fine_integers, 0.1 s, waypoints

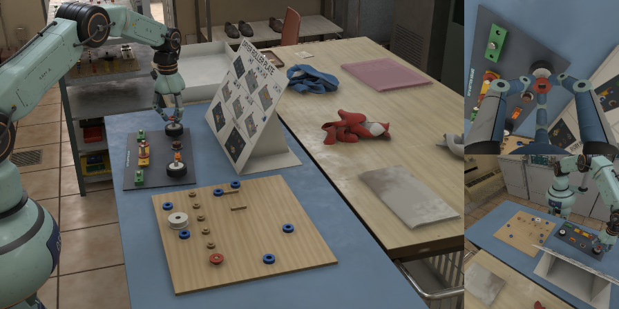R 468 476 933, 0 1 -100, 99 -12 0, 25, tips 0 -19 146, 18 11 146, -19 11 146. Base. Camera 260 -1212 1685, 20 86 -47, 97 -25 -4
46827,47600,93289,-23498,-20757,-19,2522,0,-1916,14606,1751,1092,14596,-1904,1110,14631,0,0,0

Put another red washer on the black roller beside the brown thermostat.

46869,47630,93109,-23487,-20751,-78,1107,0,-1141,14238,878,610,14201,-843,474,14134,-6,-1,2
